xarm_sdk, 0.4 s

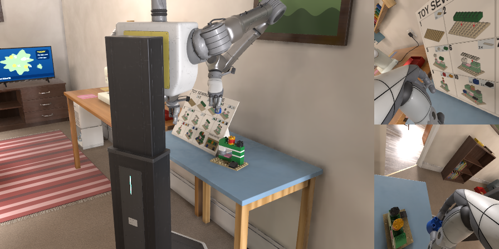R 272 -162 261, 13 7 -99, -89 -43 -14, 13, tips 16 30 122, 18 71 123, 7 48 67, -12 47 60. L 412 159 113, 0 0 -100, -87 -50 0, 29, tips 15 -19 122, 17 -81 123, 7 -47 80, -11 -44 71. Base. Camera -1109 -825 687, 82 49 -31, 51 -86 -1
right.set_servo_cartesian([271.7, -162.3, 261.4, -171.7, 0.6, -64.4])
right.set_gripper_position(110)
right.move_thumb(16.3, 30.1, 121.7)
right.move_index(17.8, 71.1, 122.7)
right.move_middle(6.9, 48.3, 67.4)
right.move_ring(-11.5, 46.9, 60.2)
left.set_servo_cartesian([411.7, 158.7, 112.6, 179.9, -0.1, -59.9])
left.set_gripper_position(234)
left.move_thumb(14.6, -19.4, 121.9)
left.move_index(17.0, -81.0, 123.3)
left.move_middle(7.0, -47.4, 80.0)
left.move_ring(-10.7, -43.5, 71.3)
base.move(0.0, 0.0, 0.0)

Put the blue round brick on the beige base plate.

right.set_servo_cartesian([271.8, -160.8, 186.9, -175.1, -1.3, -46.7])
right.set_gripper_position(2)
right.move_thumb(18.2, 51.6, 114.3)
right.move_index(21.8, 50.3, 113.0)
right.move_middle(6.9, 48.3, 67.8)
right.move_ring(-11.0, 46.3, 60.5)
left.set_servo_cartesian([411.6, 159.3, 112.5, 179.9, -0.1, -59.9])
left.set_gripper_position(231)
left.move_thumb(14.7, -19.3, 122.0)
left.move_index(17.1, -81.5, 123.4)
left.move_middle(7.0, -47.4, 80.1)
left.move_ring(-10.7, -43.5, 71.4)
